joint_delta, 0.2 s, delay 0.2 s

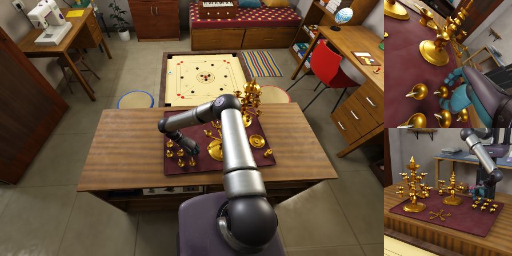R joints 3 89 48 75 107 -91 2, 478 107 835, -3 -7 -100, -45 -89 7, 41, tips 15 18 124, 24 74 125, 7 75 125, -10 40 66, -21 39 59. Torso joints 836. Base. Head -6 54. Camera 16 147 1711, 58 -6 -81, -10 -100 0

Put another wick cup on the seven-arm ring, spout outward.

R490526490475491512496492t500504500i500496500m500495500r499500500l500500500 B500500500 E500500
